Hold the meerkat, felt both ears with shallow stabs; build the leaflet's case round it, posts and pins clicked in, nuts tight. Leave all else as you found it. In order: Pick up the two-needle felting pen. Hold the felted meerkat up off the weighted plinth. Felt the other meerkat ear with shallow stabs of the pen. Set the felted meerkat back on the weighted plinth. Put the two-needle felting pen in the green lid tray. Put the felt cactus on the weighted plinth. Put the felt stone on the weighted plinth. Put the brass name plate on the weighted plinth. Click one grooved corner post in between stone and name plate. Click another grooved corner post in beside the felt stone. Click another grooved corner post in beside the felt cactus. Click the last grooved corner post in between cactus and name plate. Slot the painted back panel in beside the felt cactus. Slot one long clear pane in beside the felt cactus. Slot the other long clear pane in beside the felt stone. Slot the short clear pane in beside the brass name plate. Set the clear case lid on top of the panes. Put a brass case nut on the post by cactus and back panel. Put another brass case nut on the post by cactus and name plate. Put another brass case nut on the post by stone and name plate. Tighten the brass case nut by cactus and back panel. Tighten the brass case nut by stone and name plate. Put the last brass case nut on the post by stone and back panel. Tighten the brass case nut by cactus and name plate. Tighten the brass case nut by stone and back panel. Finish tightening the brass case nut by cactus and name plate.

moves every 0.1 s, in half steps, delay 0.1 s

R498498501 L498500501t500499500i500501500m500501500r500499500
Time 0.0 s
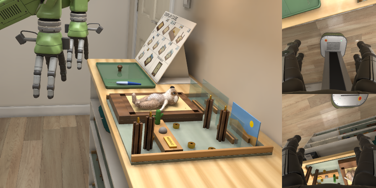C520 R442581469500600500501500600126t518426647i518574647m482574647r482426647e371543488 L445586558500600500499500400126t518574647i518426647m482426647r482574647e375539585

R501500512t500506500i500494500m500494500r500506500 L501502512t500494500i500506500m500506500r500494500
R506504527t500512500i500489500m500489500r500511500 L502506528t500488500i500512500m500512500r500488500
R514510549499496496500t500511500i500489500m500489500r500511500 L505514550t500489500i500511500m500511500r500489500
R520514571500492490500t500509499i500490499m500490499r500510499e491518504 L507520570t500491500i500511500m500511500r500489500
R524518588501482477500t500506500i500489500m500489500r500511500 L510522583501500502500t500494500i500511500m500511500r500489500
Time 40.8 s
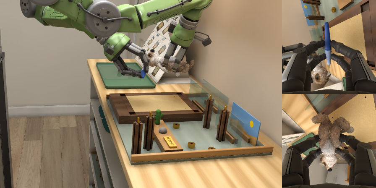C520 R531574529481591537466529410040t518474646i518529647m482522646r482478646e473533478 L505579511577563490438578511009t519509646i518484647m482487646r482511646e402538572

L497500499
hold
hold
hold
L498500501502500499500
L498500504503500498500
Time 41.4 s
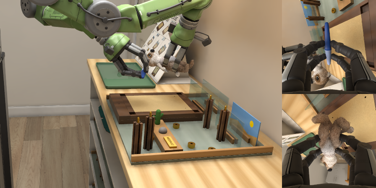C520 R531574529481591537466529410040t518474646i518529647m482522646r482478646e473533478 L505579511577563490438578511009t519509646i518484647m482487646r482511646e403538572

L496500512
L497498521
L499498516
hold
L499500488
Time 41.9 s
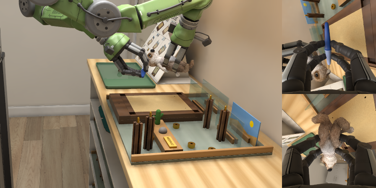C520 R531574529481591537466529410040t518474646i518529647m482522646r482478646e473533478 L505579514578562491439578512009t519509646i518484647m482487646r482511646e401538573

L499500477
L498498482
L498498494
L498500511i500520492m500523489
L499500523
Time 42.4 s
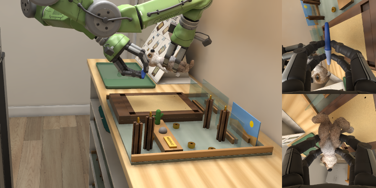C520 R531574528481591537466529410040t518474646i518529647m482522646r482478646e473533478 L505579512578562491439578512009t519509646i518484647m482487646r482511646e402538573

L497498517
L498498504
L498498487
L499498477
L498500482
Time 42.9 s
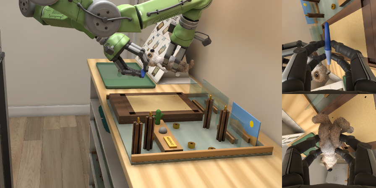C520 R531574529481591537466529410040t518474646i518529647m482522646r482478646e473533478 L505579513578562491439578512009t519509646i518484647m482487646r482511646e402538573

L497500495
L498498511
L499498523
hold
hold
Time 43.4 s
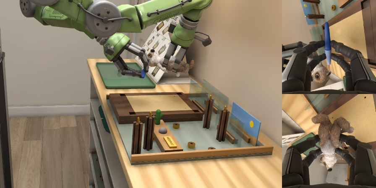C520 R531574528481591537466529410040t518474646i518529647m482522646r482478646e473533478 L505579514578562491439578512009t519509646i518484647m482487646r482511646e401538573

L498500489
L498502479503500501500
L500510483512498499500
L504518495521498498500
L504520502526498499500
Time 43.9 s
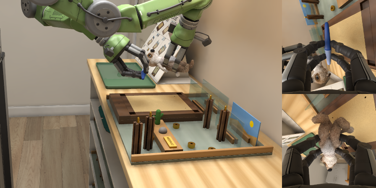C520 R531574529481591537466529410040t518474646i518529647m482522646r482478646e473533478 L505580512578563494439578515009t519509646i518484647m482487646r482511646e404539572

L505518507526498499500
L503510515516498499500
L500500522
L499496516
hold
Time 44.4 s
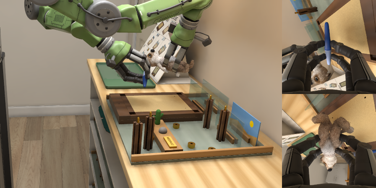C520 R531574528481591537466529410040t518474646i518529647m482522646r482478646e473533478 L507584515578562506439575527009t519509646i518484647m482487646r482511646e407539569

L498502489
L497504478
L498502482
L498500494
L498496511
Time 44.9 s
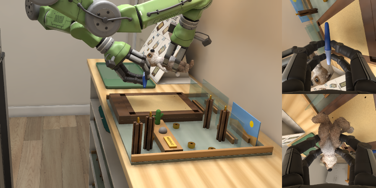C520 R531574528481591537466529410040t518474646i518529647m482522646r482478646e473533478 L507584513578562506439575527009t519509646i518484647m482487646r482511646e408540568

L497494521
L497496517
hold
L498500489
L499504477
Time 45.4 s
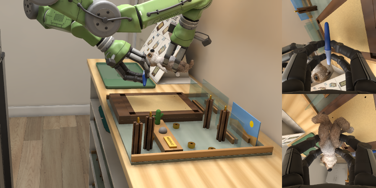C520 R531574529481591537466529410040t518474646i518529647m482522646r482478646e473533478 L507584516578562506439575527009t519509646i518484647m482487646r482511646e406539569

hold
hold
L498496511
L497494521
L497494517
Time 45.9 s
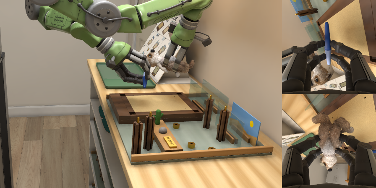C520 R531574528481591537466529410040t518474646i518529647m482522646r482478646e473533478 L507584514578562506439575527009t519509646i518484647m482487646r482511646e407539568

L498496504
L499502488
L499504477
L498504482
L498500494t499487494i501520492m501522489r501477488
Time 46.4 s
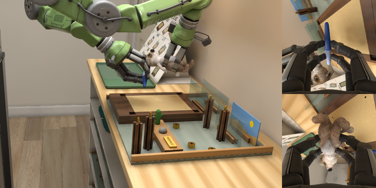C520 R531574529481591537466529410040t518474646i518529647m482522646r482478646e473533478 L507584514578562506439575527009t519509646i518484647m482487646r482511646e408540568

L498496511
L499494523
L498496518
L498498504
L498500487
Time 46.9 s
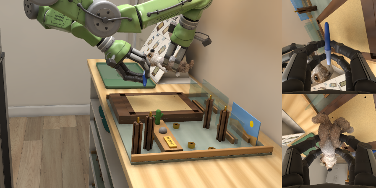C520 R531574529481591537466529410040t518474646i518529647m482522646r482478646e473533478 L507584516578562506439575527009t518509646i518484647m482487646r482511646e406539569

L499504477
L498504482
L497500495
L496496512
L499494523
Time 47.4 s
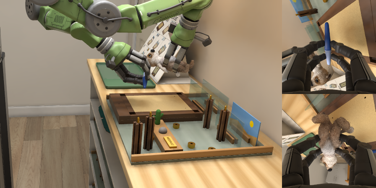C520 R532574528481591537466529410040t518474646i518529647m482522646r482478646e473533478 L507584513578562506439575527009t518509646i518484647m482487646r482511646e408540568

L500494517
L499496503
L498502482
L496508466
L496506473
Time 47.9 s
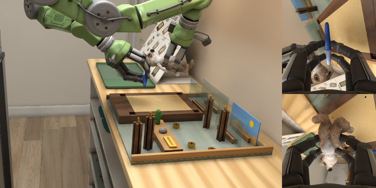C520 R531573529481591537466529410040t518474646i518529647m482522646r482478646e473533478 L507584514578562506439575526009t518509646i518484647m482487646r482511646e407539569

hold
hold
hold
hold
hold
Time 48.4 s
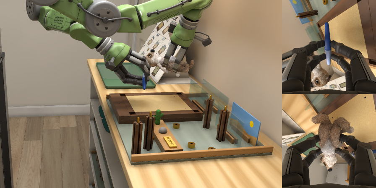C520 R531574528481591537466529410040t518474646i518529647m482522646r482478646e473533478 L506585511578562506439575527009t518509646i518484647m482487646r482511646e409540567

L497486499488502501500
L496472501475504503500
L495468503470504501500
L493468505470504501500
L492468506470504501500
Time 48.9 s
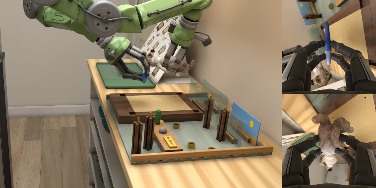C520 R531574528481591537466529410040t518474646i518529647m482522646r482478646e473533478 L506580511578563495439577516009t518509646i518484647m482487646r482511646e405539571

L496468508471504500500
L499482516481502501500
L500496522
L500500514
L498500504
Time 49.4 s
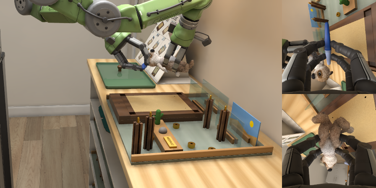C520 R531574529481591537466529410040t518474646i518529647m482522646r482478646e473533478 L506574514576561480438578502009t518509646i518484647m482487646r482511646e397536574

L497498488
L497498478
L498498482
L497498495
L498500511
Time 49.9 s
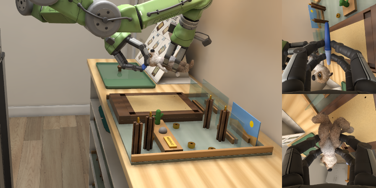C520 R531574529481591537466529410040t518474646i518529647m482522646r482478646e473533478 L505574512576561480438578502009t518509646i518484647m482487646r482511646e398537574

L500502522
L499502516
L497500502
L496496481
L496494466
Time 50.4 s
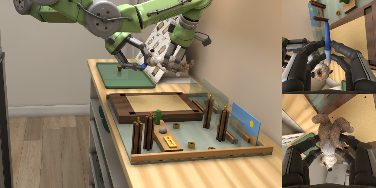C520 R531573529481591537466529410040t518474646i518529647m482522646r482478646e473533478 L505574515577561480438578502009t518509646i518484647m482487646r482511646e396536574

L496496473
hold
hold
hold
L498496487
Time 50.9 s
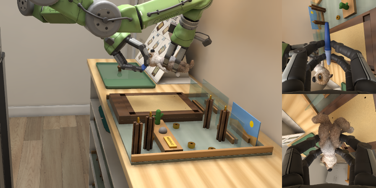C520 R531574528481591537466529410040t518474646i518529647m482522646r482478646e473533478 L505574510576561480438578502009t518509646i518484647m482487646r482511646e399537574

L496496476
L492500488501496502500
L489506512499490503500
L484510530498482504500
R494498499500502500500 L481516542496474508500
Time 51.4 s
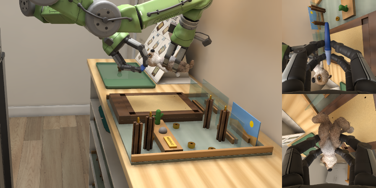C520 R531574528481591537466529410040t518474646i518529647m482522646r482478646e473533478 L504574509576562483437578500009t518509646i518484647m482487646r482511646e401537573

R492504496500512500500 L477520552492466510500
R489508491498526501500e489508495 L480520555491460511500e493508507
R485514486495542503500e485502493 L483520553489458512500e497514499
R483516482495556503500 L488518550487458513500e500510493
R480516482495566503500 L488516547485458517500
